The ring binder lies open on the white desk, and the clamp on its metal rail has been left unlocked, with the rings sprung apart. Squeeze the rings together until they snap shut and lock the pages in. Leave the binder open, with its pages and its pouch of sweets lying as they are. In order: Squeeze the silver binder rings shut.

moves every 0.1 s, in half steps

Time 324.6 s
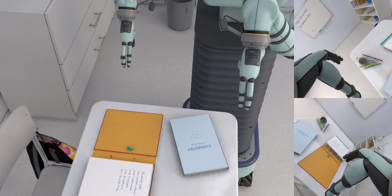C547 R474694479500600500484500401081t513490603i518589604m503590605e443627564 L548663405500600500516500599081t513510603i518411604m503411605e597670458

R502496502 L504496503
Lt506497501i500497499m500499500
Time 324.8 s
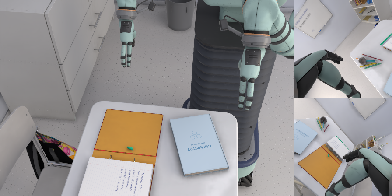C547 R474694479500600500484500401081t513490603i518589604m503590605e443627564 L549663405500600500516500599081t513510603i518411604m503411605e597670458

Lt531478501i501492497m500492499
Lt549452489i503479488m500481496
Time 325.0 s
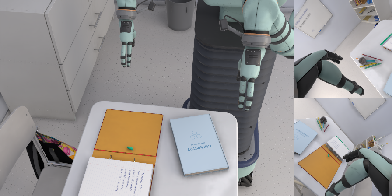C547 R474694479500600500484500401081t513490603i518589604m503590605e443627564 L549663405500600500516500599081t530501605i518407603m503406605e597670458

Lt544430472i504473481m500470487
Lt511423460i504477481m500471483
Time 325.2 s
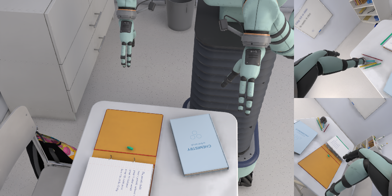C547 R474694479500600500484500401081t513490603i518589604m503590605e443627564 L548663405500600500516500599066t561471596i520393595m503392601e597670458

Lt490444468i502486486m500483489
Li501495494m500492493
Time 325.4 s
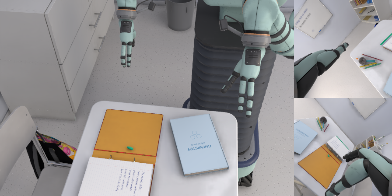C547 R474694479500600500484500401081t513490603i518589604m503590605e443627564 L548663405500600500516500599029t558421566i522382585m503375590e597670458

Lt487489495m500495495
Lt491495499i500497497
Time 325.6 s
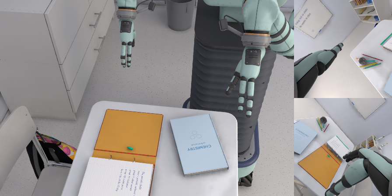C547 R474694479500600500484500401081t513490603i518589604m503590605e443627564 L548663405500600500516500599025t551415564i522382585m503373587e597670458

Rt506503501i500503499m500501500 Lt495497499
Rt531522501i501508497m500508499 Lt497498499
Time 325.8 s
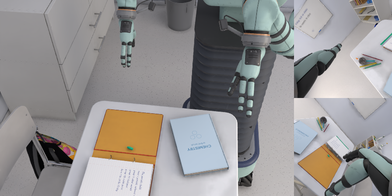C547 R474694479500600500484500401081t516491604i518590604m503590605e443627564 L548663405500600500516500599025t547414564i522380583m503371586e597670458

Rt549548489i503521488m500519496 Li500499499
Rt544570472i504527481m500530487 Lt499499499i500499499
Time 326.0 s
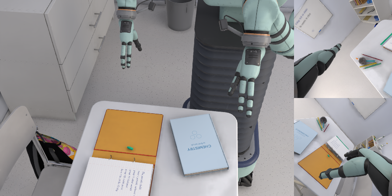C547 R474694479500600500484500401072t551517601i519602598m503603603e443627564 L548663405500600500516500599025t547413563i522380582m503371586e597670458

Rt511577460i504524481m500529483 Lt501500499
Rt488557467i502514486m500516489 Li500499499
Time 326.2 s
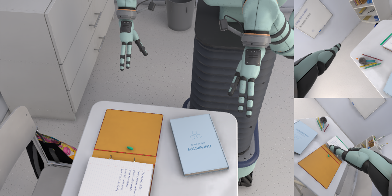C547 R474694479500600500484500401041t566566574i522617585m503622592e443627564 L548663405500600500516500599025t547413563i522379582m503371586e597670458

Rt484529483i501504496m500510492 Lt501500500
Rt491509496i500497502m500503497 Lt499500500
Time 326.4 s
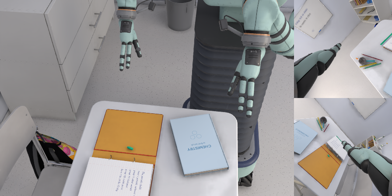C547 R474694479500600500484500401027t553583565i522619584m503627588e443627564 L548663405500600500516500599025t548413562i522379581m503371586e597670458

Rt497502500i499483510m501492505
Rt500499501i498464511m501470513 Lt501500500
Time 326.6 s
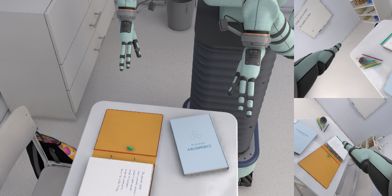C547 R474694479500600500484500401019t552583565i522609591m504621592e443627564 L548663405500600500516500599026t548413562i522379581m503371586e597670458

Rt501498502i498457502m501453508 Lt499499500
Ri498466495m500455499
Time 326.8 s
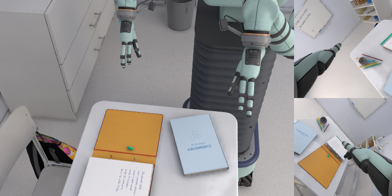C547 R474694479500600500484500401000t552582566i520578594m504589600e443627564 L548663405500600500516500599025t548413562i522379581m503371586e597670458

Rt503498500 Lt501500500
Rt501499500i500494496
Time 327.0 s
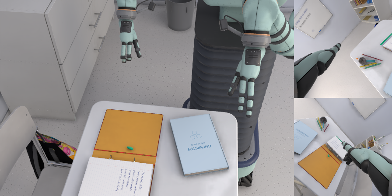C547 R474694479500600500484500401000t553582567i519569589m504574596e443627564 L548663405500600500516500599025t547413562i522379581m503371586e597670458

Rt501498500m500497498
Rt500499501 L502498502t499500500
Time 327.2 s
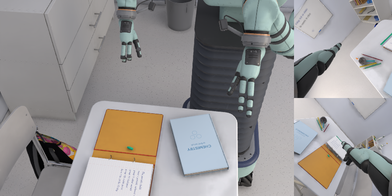C547 R474694479500600500484500401000t553581566i520568588m504571594e443627564 L548663405500600500516500599026t549413562i522379581m503371586e597670458

R493508505500496502500 L497506510500504500500
R481526509502492502500e500518512 L489518521500510500500e514510498
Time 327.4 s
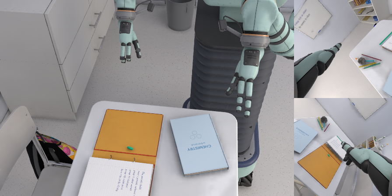C547 R472696480499600501486501401000t554580567i520568588m504571594e443627565 L547664406500600500518500598026t548413562i522379581m503371586e597670459

R468544510504486503500e500532514 L481532534502516498500e525514493
R459558506504480503500e499538510 L474544543505520497500t498499500e529516494
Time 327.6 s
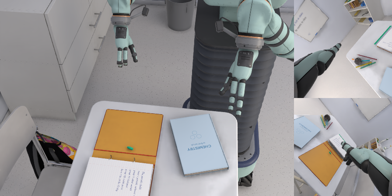C547 R468702480498600502493502400000t554580567i520568588m504571594e443631567 L545669410502600501525499597025t547413562i522379581m503371586e599672458

R458568494506478503500e493520481 L469552550504522499500e534514491
R463574477508474503500e485484431 L466558554504524499500t501500500e540508485
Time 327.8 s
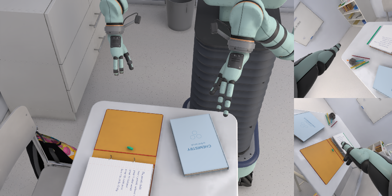C547 R463710479498600504502504400000t554580567i520568588m504571594e442634565 L541675416503600502533498594025t546412562i522379581m503371586e603674457

R474562468506476503500e484468409 L471554546505524497500t501500500e534500485
R482540467503482505500e489490432 L479542535504520499500e524494487
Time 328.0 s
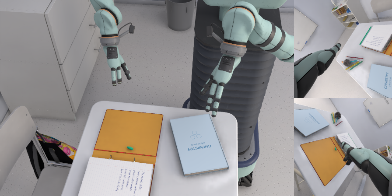C547 R461716476496600506509506401000t554580567i520568588m504571594e441630555 L538680420504600502539496592025t547413562i522379581m503371586e607674456

R488528470503486505500e490538468 L481534534504516501500t499500500e518492490
R494528469504486503500 L481532536504516499500t501500500e514492490
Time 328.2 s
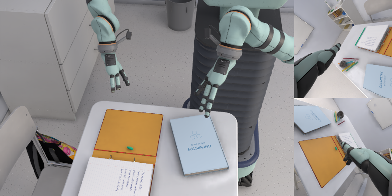C547 R459720471494600507516508402000t554580567i520568588m504571594e439634551 L535685424505600504546494588025t547413562i522379581m503371586e609674455

R502532458506480503500 L474542543504520499500t499500500e512486489
R507536438508472503500 L469556550504524499500e512482488
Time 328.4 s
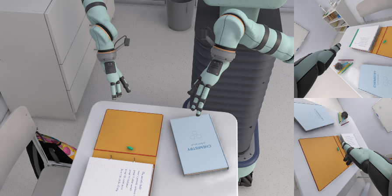C547 R459723467493599509522510403000t554580567i520568588m504571594e439643549 L532689428506600504551493585025t547413562i522379581m503371586e611672453

R512532429508468503500 L468562552505526497500e503488494
R516528428505468505500 L467566550506528497500e489510509
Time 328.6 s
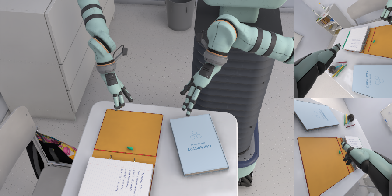C547 R460728460491599511533514407000t554580567i520568588m504571594e439654542 L529697434509600505560491580025t546413562i522379581m503371586e611671453

R518522432505468505500 L467566552506528499500
R519520438507468505500 L468564554504526499500
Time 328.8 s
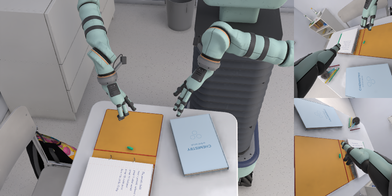C547 R461731451488598512545517412000t554580567i520568588m504571594e441661534 L525705439510599506568489573025t546413562i522379581m503371586e609674455

R518518442507468507500 L468564552504526499500
R516516446505468505500 L469568550504526499500
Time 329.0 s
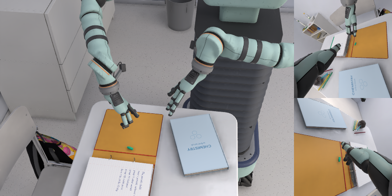C547 R464734443483598514558521421000t554580567i520568588m504571594e444666526 L520714446512599507576486563025t546413562i522379581m503371586e607677457

R517516448507466505500 L469570548505528497500
R517518450507466505500 L469570548505528497500
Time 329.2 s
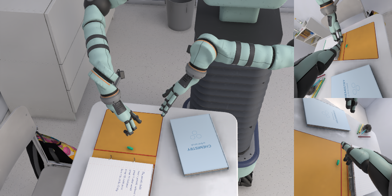C547 R465737437480597515567524430000t554580567i520568588m504571594e447670518 L516722451515599507582484554025t546413562i522379581m503371586e604680460

R514520456507466505500 L471572546504526499500e473512520
R511520461507466507500 L476572543504526499500e473492508
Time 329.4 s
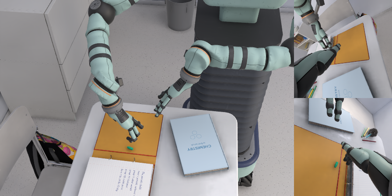C547 R466739432476596515576528441000t554580567i520568588m504571594e451673510 L513731456517598507587482545025t546413562i522379581m503371586e601682463

R509518467507468507500 L481568534502524498500e471480502
R508516475505470505500 L484560526502520498500e469480506
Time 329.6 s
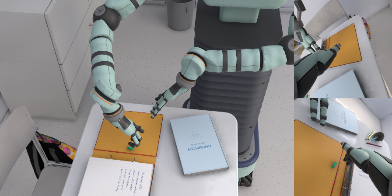C547 R467742429473595514582531451000t554580567i520568588m504571594e455674504 L511739459519598506591481537025t546413562i522379581m503371586e598679463

R506512483505476505500 L490550517502516498500e473486508
R504510488504482503500 L496540512502514500500e479490507
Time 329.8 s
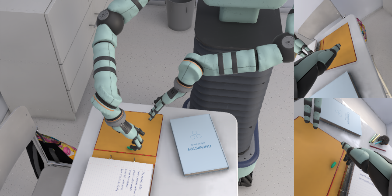C547 R467744427470594514585533459000t554580567i520568588m504571594e459675499 L509745461520598506593480531025t546413562i522379581m503371586e595678464

R503508494502486502500 L499528508502510500500e485494506
R502502498502492502500 L502518502502506500500e487496506
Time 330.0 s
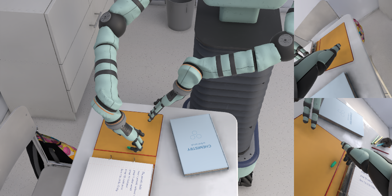C547 R467745426469594513587533464000t554580567i520568588m504571594e461676497 L509748461520598506594479528025t546413562i522379581m503371586e593677465

R502500500502496502500 L502508502
L502498502
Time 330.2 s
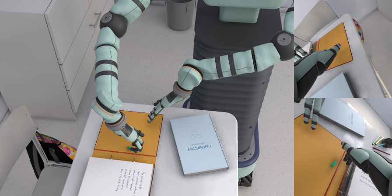C547 R467745426469594513587534465000t554580567i520568588m504571594e462676496 L509749461520598506594479527025t546413562i522379581m503371586e592677465

hold
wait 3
R504494503
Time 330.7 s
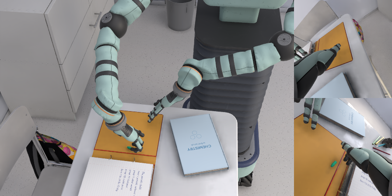C547 R467745426468594513587534465000t554580567i520568588m504571594e462676496 L509749461520598506594479527025t546413562i522379581m503371586e592677465

R503492505 L504494503
hold
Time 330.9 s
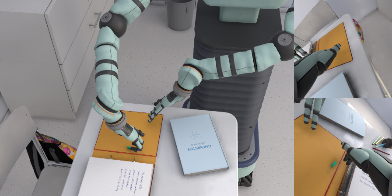C547 R467745426468594513587534465000t554580567i520568588m504571594e461676496 L509748462520598506594479527025t546413562i522379581m503371586e593677465

R502494502 L504494503
hold
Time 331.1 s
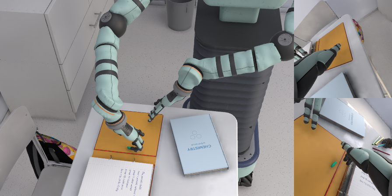C547 R467744426468594513587534465000t554580567i520568588m504571594e461676496 L509748462520598506594479527025t546413562i522379581m503371586e593677465

hold
R502508498 L502512500
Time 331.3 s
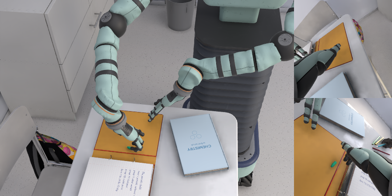C547 R467745426468594513587534465000t554580567i520568588m504571594e461676496 L509749462520598506594479527025t546413562i522379581m503371586e593677465

R503522496 L500526500
R501524496 L500530500500502500500
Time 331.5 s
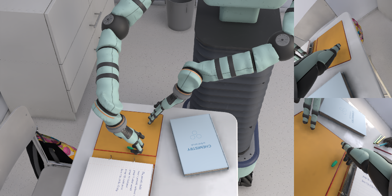C547 R467748425469594513587534465000t554580567i520568588m504571594e463677495 L509752461520598506594479527025t546413562i522379581m503371586e592678467

R501520496 L502530500
R501514494 L505528505
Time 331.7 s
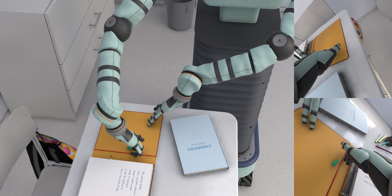C547 R467750425469594513587534465000t554580567i520568588m504571594e465678494 L509755461520598506594479527025t546413562i522379581m503370585e591680469

R501506492 L509528505
R499500490 L511528506m501503504
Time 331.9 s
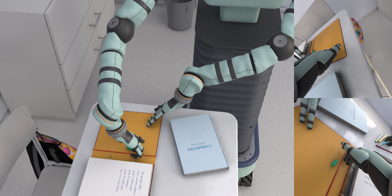C547 R467751424468594513587534465000t554580567i520568588m504571594e467678492 L509758462517598505595483527029t546413562i522377579m502365577e591681469

R498498486 L509526505i500502502m502506508
R496498483 L508522503i501503503m502508511
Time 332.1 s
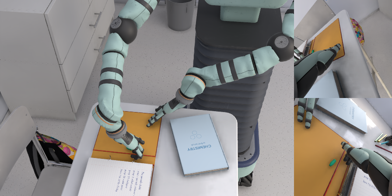C547 R467751423468594513587534465000t554580567i520568588m505571594e469678490 L510759462515599505595484527031t546413562i521375576m502363575e592683470

R496496485 Lm503509513
R496490487 L508514503i502505506m503513517
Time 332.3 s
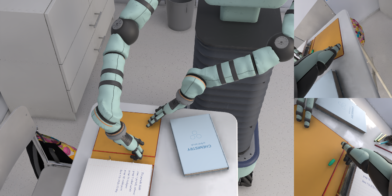C547 R467751422468594513587534465000t554580567i520568588m506570593e470678488 L510759462514599504595485527032t546413562i521374574m501362573e593683470

R495486489 Lm504515519
R495488489 Li503507508m504516521
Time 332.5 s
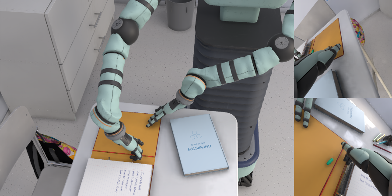C547 R466749420469594513587534465000t554580567i520568588m505571593e471677487 L510759462514599504595486528031t546413562i522375574m502363573e593683470

R495492489m498501500 Li503507509m505518521
R497496492 L507512505i503507509m505519522
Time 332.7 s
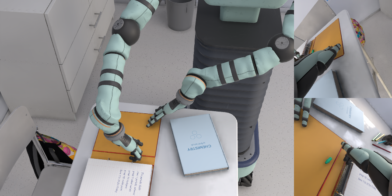C547 R466749419469594513588534466000t554580567i520568588m506570593e472676486 L510759462513599504595486528031t546413562i522375575m502363574e593683469

R497502492 Li502508510m505520523
R493508489
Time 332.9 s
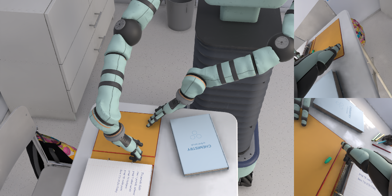C547 R466749419469594512588534466000t554580567i520568588m507570592e473676485 L509759462513599504595486528030t546413562i522376576m502364575e593683470

R493512489 Li502508510m506521523
R495512491500504502500m496502502 Li502509510m506522524
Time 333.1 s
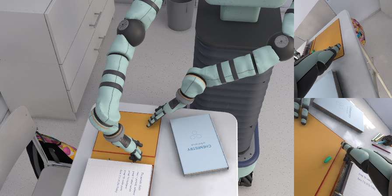C547 R466750418469594512588533466000t554580567i520568588m508569591e476675483 L510759462513599504595486528030t546413562i522376577m502364575e593683470

Rm495503503 Li502510511m506524525
Rm494503503 Li502511512m507525525
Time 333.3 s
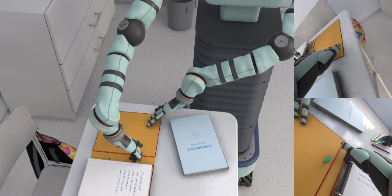C547 R466750418470595511588532466000t554580567i520568588m508568591e476675483 L509759462513599504595486529029t546413562i522377578m502364576e592683470

Rm494504504 Lm507525525
R495508495m493504504 Li503511512m507526525
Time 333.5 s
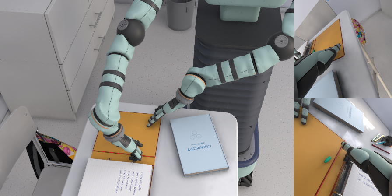C547 R466750418470595511589532467000t554580567i520568588m507569591e475675483 L509759462513599504595486529029t546413562i522377579m502365577e593683470

R497502504 L510514501i503512512m508528526
R498492516m492505504 L508504501i503513512m508529526
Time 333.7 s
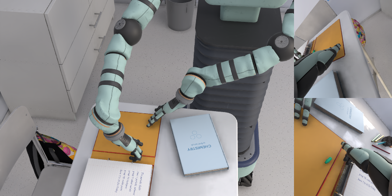C547 R466749419469595511588532466000t554580567i520568588m505570593e473676485 L509759462513599504595487529028t546413562i523378580m502365578e593683470

R499478520m493504503 L494468499m507530526
R499462524 L484430498i500511510
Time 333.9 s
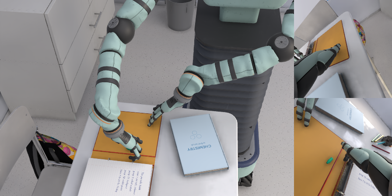C547 R466747421469594512588533465000t554580567i520568588m500573596e468677490 L507754461516599505595483528015t546413562i525388589m508382596e592681468

R496444532m500499499 L494406503i499499500m503524516e485434466
R489434537m504498498 L511398506i498492493m498500500e501422450
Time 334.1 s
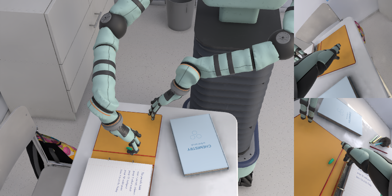C547 R465741425468594512587534465000t554580567i520568588m500573595e462675495 L507743461518598505594481527008t546413562i524388589m509396604e591675464

R485430536m505497498 L534408503m495484489e525436449
R479432535 L550424503i499494493m495480486
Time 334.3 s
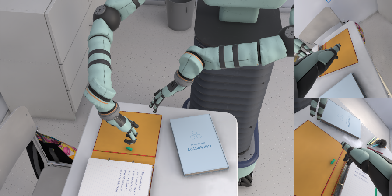C547 R462733428468594512587534465000t554580567i520568588m503571594e457671499 L511734461519598505594480527017t546413562i523382584m506385598e594667458

R475438535 L554442502m497486489
R475444533 L551458499m498492492
